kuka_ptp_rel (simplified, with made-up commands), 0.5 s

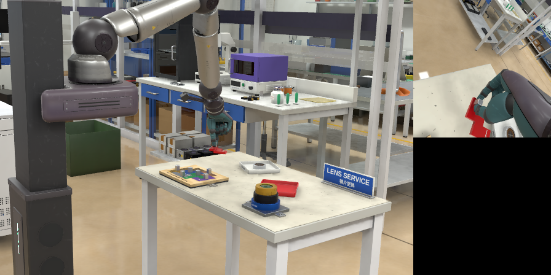R joints -1 69 25 86 26 -6 -62, 599 240 81, 0 0 -100, 77 63 0, 2, tips 15 34 124, 16 57 126, 7 45 63, -10 42 57, -22 42 51. Torso joints 858. Base. Camera -517 -1449 544, 53 82 -22, 84 -53 2

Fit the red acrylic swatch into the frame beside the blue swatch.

PTP_REL {A1 -8.99, A2 -3.50, A3 -4.29, A4 7.63, A5 27.08, A6 -20.07, A7 10.72}
GRIP(0.0)
